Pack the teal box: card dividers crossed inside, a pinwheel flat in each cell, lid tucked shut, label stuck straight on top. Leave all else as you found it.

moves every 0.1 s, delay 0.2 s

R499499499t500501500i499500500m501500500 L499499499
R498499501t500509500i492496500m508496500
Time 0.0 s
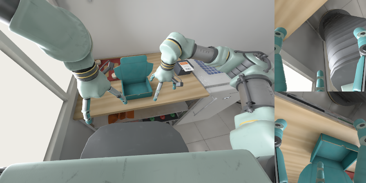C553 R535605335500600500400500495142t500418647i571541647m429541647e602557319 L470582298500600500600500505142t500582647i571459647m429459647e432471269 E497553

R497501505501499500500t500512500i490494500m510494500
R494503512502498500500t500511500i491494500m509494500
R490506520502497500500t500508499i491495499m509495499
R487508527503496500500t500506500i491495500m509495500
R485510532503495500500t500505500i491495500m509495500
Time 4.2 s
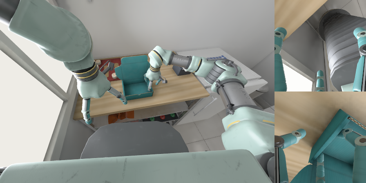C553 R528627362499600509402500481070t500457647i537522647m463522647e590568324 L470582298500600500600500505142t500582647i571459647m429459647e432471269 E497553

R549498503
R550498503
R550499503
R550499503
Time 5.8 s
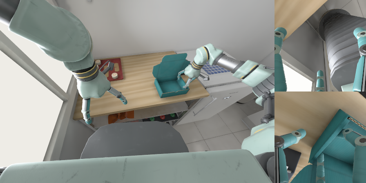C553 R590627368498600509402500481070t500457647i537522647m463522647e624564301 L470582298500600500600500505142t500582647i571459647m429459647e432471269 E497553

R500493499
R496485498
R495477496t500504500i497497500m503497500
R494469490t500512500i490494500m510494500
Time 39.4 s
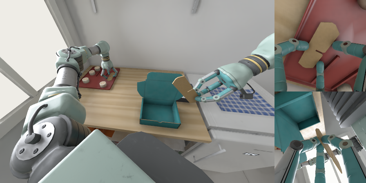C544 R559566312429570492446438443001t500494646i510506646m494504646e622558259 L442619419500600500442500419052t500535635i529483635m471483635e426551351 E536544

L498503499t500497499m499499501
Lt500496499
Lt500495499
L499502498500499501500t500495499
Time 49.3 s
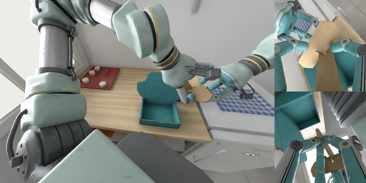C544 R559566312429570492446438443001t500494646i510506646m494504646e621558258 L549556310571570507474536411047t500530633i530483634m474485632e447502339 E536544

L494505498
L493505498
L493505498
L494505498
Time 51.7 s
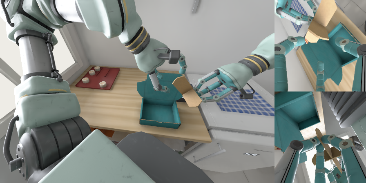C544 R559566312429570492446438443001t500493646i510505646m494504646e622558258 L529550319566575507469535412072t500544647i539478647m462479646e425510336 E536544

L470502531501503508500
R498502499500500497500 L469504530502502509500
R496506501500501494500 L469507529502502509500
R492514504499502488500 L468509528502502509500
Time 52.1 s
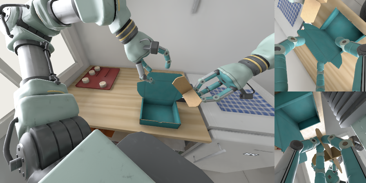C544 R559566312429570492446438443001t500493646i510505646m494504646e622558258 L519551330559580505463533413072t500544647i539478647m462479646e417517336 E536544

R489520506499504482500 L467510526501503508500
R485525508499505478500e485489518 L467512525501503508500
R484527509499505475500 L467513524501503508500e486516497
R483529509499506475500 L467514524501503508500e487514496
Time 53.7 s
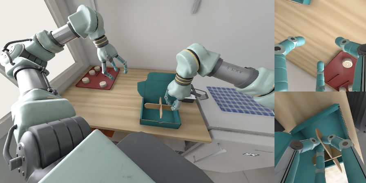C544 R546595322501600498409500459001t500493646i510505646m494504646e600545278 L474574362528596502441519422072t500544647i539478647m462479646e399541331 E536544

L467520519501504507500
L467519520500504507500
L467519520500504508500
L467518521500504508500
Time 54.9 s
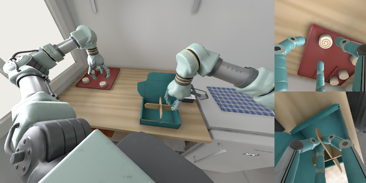C544 R547595322501600498409500459001t500493646i510505646m494504646e600545278 L440594385504600500427503432072t500544647i539478647m462479646e396550330 E536544

hold
L499498500500500501500
hold
hold
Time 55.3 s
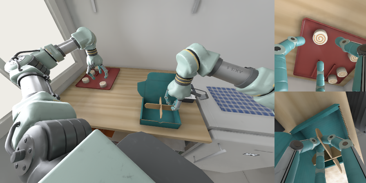C544 R547595322501600498409500459001t500493646i510505646m494504646e600545278 L437595388500600500425500434072t500544647i539478647m462479646e397550330 E536544

hold
hold
hold
L501498497
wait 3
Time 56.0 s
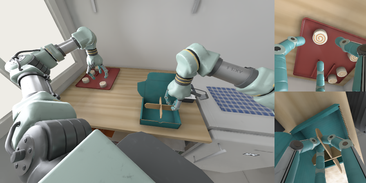C544 R547595322501600498409500459001t500493646i510505646m494504646e600545278 L437595388500600500425500434072t500544647i539478647m462479646e397550331 E536544

Lm500499500
Lt500506502i504498501m495497502
Lt500515503i515491502m485491503
Lt500527502i526485501m475486502
Lt500529499i526485499m476486499
Lt500522497i519489497m481489497
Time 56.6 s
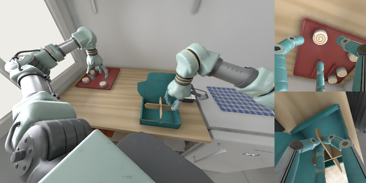C544 R547595322501600498409500459001t500493646i510505646m494504646e599545278 L437595387500600500425500433084t500550648i543475648m457475648e397550331 E536544

Lt500512497
Lt500506499
Rt500506496
Lt500501500
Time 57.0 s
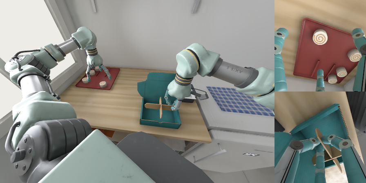C544 R547595322501600498409500459001t500493646i510505646m494504646e599545278 L437595387500600500425500433142t500580647i570460647m431460647e397550331 E536544

Lt500494500i496502500m503502500
R500502499t500507497 Lt500487500i490506500m510506500
R500507499 Li490506500m510506500
R500514499 Lt500491499i491505499m509505499
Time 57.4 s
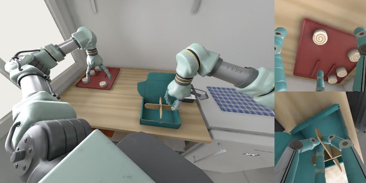C544 R547595322501600498409500459001t500493646i510505646m494503646e599545278 L437595387500600500425500433142t500581647i570460647m430460647e397550331 E536544

R500520498501500500500 Lt500494499i491505499m509505499
R500524498 Lt500494500i490506500m510505500
R500524499 Lt500494500i489506500m511506500
R500521499 Lt500493500i489506500m511506500
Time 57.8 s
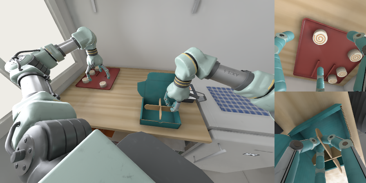C544 R546599322501600498409500459001t500493646i510505646m494503646e600547278 L437595387500600500425500433116t500567647i557467646m443467647e397550331 E536544

R500517499 Lt500492500i489506500m510506500
R500513498 Lt500492500i489506500m510506500
R500510498 Lt500492500i490506500m510506500
R500507498 Lt500492500i496503500m504503500
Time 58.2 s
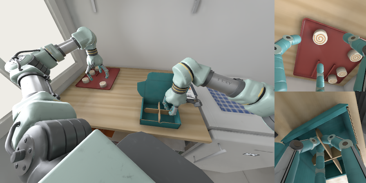C544 R546607322501600499409500459001t500493646i510505646m494503646e600553279 L437595387500600500425500433091t500559647i544474646m456474646e397550331 E536544

R500505499t500505497i493496496m507496496 Lt500491500i497502500m504502500
Rt500502499i498499499m502499499 Lt500489500i498501500m502501500
Rt500499500i501500500m499500500 Lt500498500i495503500m505503500
Rt500498500i502501500m498501500 Lt500498500i499501500m501501500
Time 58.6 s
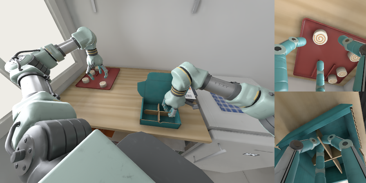C544 R546610322501600499409501459001t500493646i510505646m494503646e600555279 L437595387500600500425500433072t500549647i536479646m463479647e397550331 E536544

Rt500497500i502502500m497502500 Lt500498500i498501500m502501500
Rt500496500i503502500m496502500 Lt500493499i495503499m506503499
Rt500494500i504502500m496503500 Lt500499500i500499500m500500499
Ri501501500 Lt500498500i502499500m498499500
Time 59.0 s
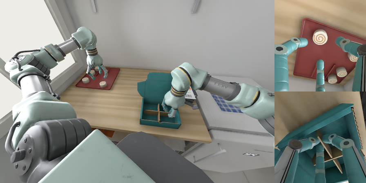C544 R546611323501600499409501459006t500491646i512507647m492504647e600556279 L437595387500600500425500433064t500544647i534481647m466481647e397550331 E536544

Ri499500500m498502500
Lt500499500
hold
hold
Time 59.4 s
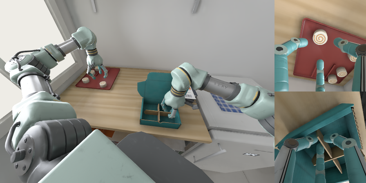C544 R546611322501600499409500459014t500485646i514508647m488507646e600556279 L437595387500600500425500433062t500540646i534481646m467481646e397550331 E536544

hold
hold
hold
R500496498
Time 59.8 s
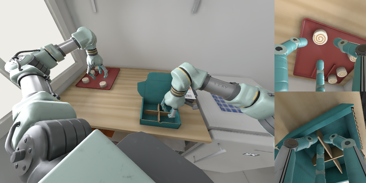C544 R546611322501600499409500459014t500485646i513508647m487508647e600556279 L437595387500600500425500433063t500540646i534480646m466480646e397550331 E536544

R500493498
R500487498
R501481498
R506473496
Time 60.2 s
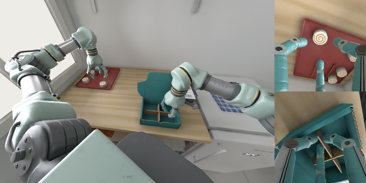C544 R546610322501600499409500459014t500485646i513508647m487508647e600555279 L437595387500600500425500433063t500540646i534480646m466480646e397550331 E536544

R514468491
R529468482e523481481
R543470473e535484470 L501497498
R556474466 L501497498
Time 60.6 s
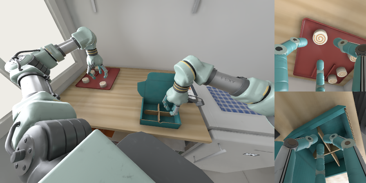C544 R548603322501600499409501459014t500485646i513508647m487508647e602550277 L437595387500600500425500433063t500540646i534480646m466480646e397550330 E536544

R562476462
R564478461
R564479461
R563479461
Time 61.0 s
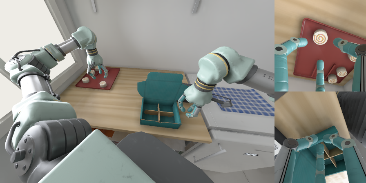C544 R564594312501600499409500459014t500485646i513508647m487508647e615544265 L437595387500600500425500434063t500540646i534480646m466480646e397550331 E536544

R560480463
R549483469
R536488477
R520493487
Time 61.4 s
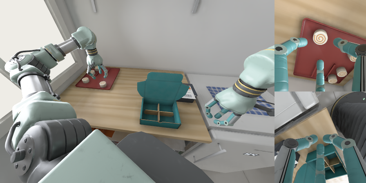C544 R585587300501600499409500459014t500485646i513508647m487508647e628539246 L437595388500600500425500433063t500540646i534480646m466480646e397550331 E536544

R509496494
hold
R501499498500501500500
hold
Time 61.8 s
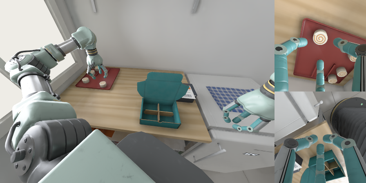C544 R594584295501600499409500459014t500485646i513508647m487508647e632537237 L436595388500600500425500433063t500540646i534480646m466480646e397550331 E536544

hold
hold
L500504498t500498500i497501500m503502500
L500509498t500494499i493504499m507504499
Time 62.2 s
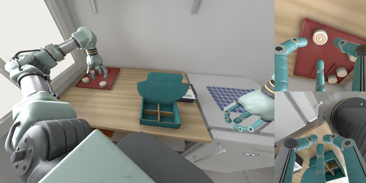C544 R595584294501600499408500460014t500485646i513508647m487508647e632537237 L436595388500600500425500433063t500540646i534480646m466480646e397550331 E536544

L500514498t500498500i498501500m502501500
L500514499t500501500i501499500m498499500
L500510499
hold
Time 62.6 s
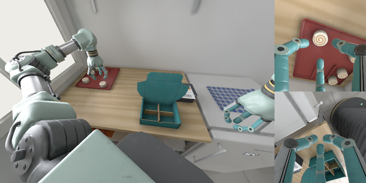C544 R595584294501600499408500460014t500485646i513508647m487508647e632537237 L437598388500600500425500434054t500536646i530483646m470483646e396550331 E536544

L500500498
hold
hold
L500503499
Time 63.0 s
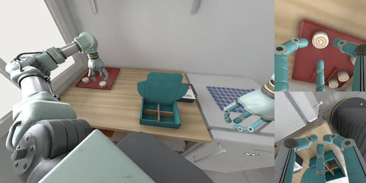C544 R595584294501600499409500460014t500485646i513508647m487508647e632537237 L436601388500600500425500434060t500539646i533481646m467481646e396551330 E536544

L500509500
L500518500
L500523501
L499524500
L500520500t500497500i497502500m503502500
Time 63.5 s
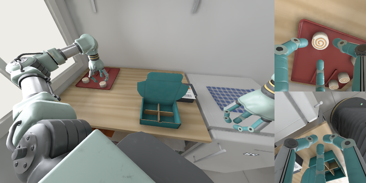C544 R595584294501600499408500460014t500485646i513508647m487508647e632537237 L436604388500600500425500434060t500539646i533481646m467481646e396552330 E536544

L500514499t500496500m504502500
L500509499t500496500i497502500
Lt500496500i497502500m504502500
L500501498t500496500i497502500m504502500
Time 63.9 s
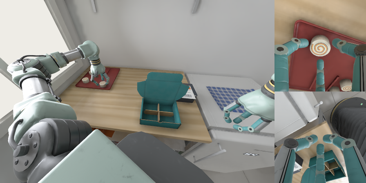C544 R595584294501600499408500460014t500485646i513508647m487508647e632537237 L436611389500600500425500433056t500536646i531482646m469482646e396553330 E536544

Lt500496500i497502500m504502500
Lt500496500i497502500m504502500
Lt500496500i497502500m504502500
Lt500499500i500501500m501501500
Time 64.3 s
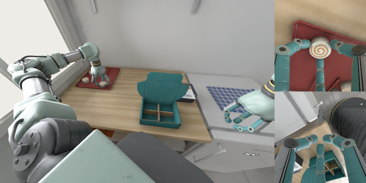C544 R595584294501600499408500460014t500485646i513508647m487508647e632537237 L436613389500600500425500434046t500531646i528484646m473484646e396553330 E536544

L500496499t500498499i496502499m504502499
L500494499
L500490499t500496499i495503499m504503499
L501486498
L501481498
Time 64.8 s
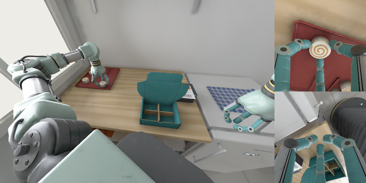C544 R595584294501600499408500460014t500485646i513508647m487508647e632537237 L436612389500600500425500433044t500530646i527484646m474485647e396553330 E536544

L501477498
L500476499
L500479499
L500485499
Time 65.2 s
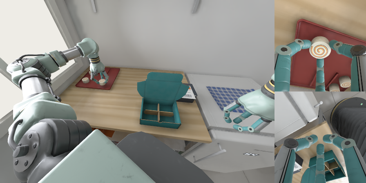C544 R595584294501600499408500460014t500485646i513508647m487508647e632537237 L436606388500600500425500433043t500530646i526485647m474485647e396553330 E536544

hold
hold
hold
L505491494502501500500
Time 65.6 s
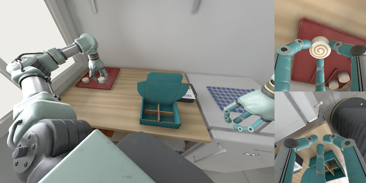C544 R595584294501600499408500460014t500485646i513508646m487508647e632537237 L436602389500600500425500433043t500530646i526485647m474485647e396552331 E536544

L511482488503502499500
L522467480506504499500
L531456472508506499500
L539449465510507499500
L542449460511508499500
